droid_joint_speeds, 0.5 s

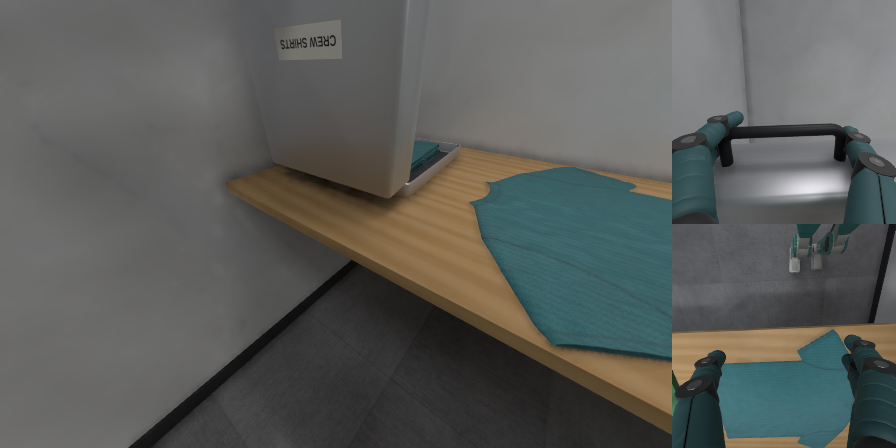R joints 85 69 -48 114 105 -107 -22, 383 -215 305, 0 0 -100, 0 100 0, 126, tips 0 -75 146, 12 74 147, -12 74 147. L joints 25 80 4 111 -165 29 -30, 577 442 506, 98 -1 21, 1 -100 -8, 116, tips 0 73 146, 12 -53 148, -12 -69 146. Torso joints 487. Base. Head 40 33. Camera 176 58 264, 64 54 -55, 64 -77 0

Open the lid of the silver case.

[0.00, 0.00, 0.00, 0.00, 0.00, 0.00, 0.00, 0.00, 0.000, 0.000, 0.000, 0.000, 0.000, 0.000, 0.000, 0.000, 0.000, 0.03, -0.02, 0.00, -0.03, 0.04, -0.02, -0.06, 0.20, 0.000, 0.000, 0.000, 0.000, 0.000, 0.000, 0.000, 0.004, 0.000, 0.000, 0.000, 0.000, 0.000, 0.00, 0.00]
